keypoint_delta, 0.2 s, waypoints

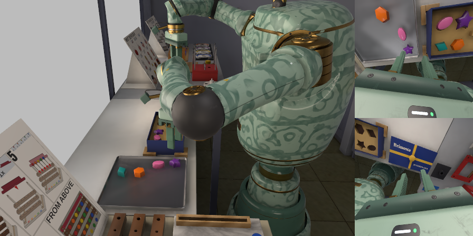R -9 295 1155, -1 100 0, -47 0 88, 36. L -13 425 728, 0 100 1, 39 0 92, 43. Base. Camera 1367, -1 43 90, 100 1 0

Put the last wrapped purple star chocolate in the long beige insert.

R500500499501500502501500502 L501536483496501499503500496 B500500500
